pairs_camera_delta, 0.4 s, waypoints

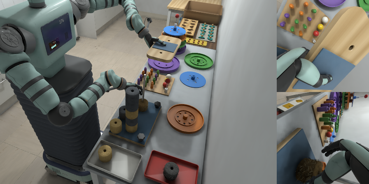R -7 30 1028, 50 82 26, 56 -54 63, 72, tips 13 -3 105, 18 81 106, 3 82 105. L 135 -239 1012, 88 35 -32, 5 -74 -67, 15, tips 12 -26 104, 18 -53 105, 3 -53 105. Base. Camera 787, 4 -74 -67

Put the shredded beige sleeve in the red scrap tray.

R: position x=+25 y=+34 z=+5 rotation rx=+0.1 ry=+0.0 rz=+0.0 grip=-23 thumb thumb_x=+0 thumb_y=+12 thumb_z=+0 index index_x=+0 index_y=-13 index_z=+0 middle middle_x=+0 middle_y=-14 middle_z=+0 | L: position x=+0 y=+0 z=-1 grip=-15 thumb thumb_x=+1 thumb_y=-14 thumb_z=-4 index index_x=-1 index_y=+11 index_z=-4 middle middle_x=+0 middle_y=+7 middle_z=-3 | base forward=+0 left=+0 turn_left=+0.0
